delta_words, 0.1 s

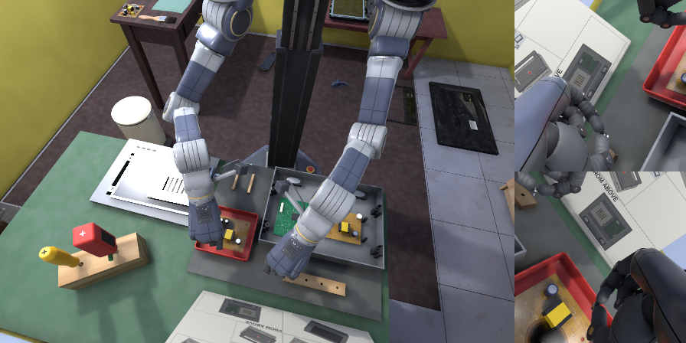R -99 661 203, 0 100 0, 19 0 -98, 0, tips 17 36 106, 19 54 108, 6 44 65, -10 42 58, -21 41 52. L 58 661 138, 0 100 0, 70 0 71, 0, tips 17 -36 106, 19 -54 109, 6 -44 68, -10 -42 60, -22 -40 54. Base. Camera 1576, 1 86 52, 100 -1 0

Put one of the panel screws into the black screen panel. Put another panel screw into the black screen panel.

R left 47 down 1 away 26 cw 5t500503498i501496498m500500500r500500500l500500500 L left 38 away 18 ccw 3t500498499i500502498m500500500r500500499l500500500 B500500500
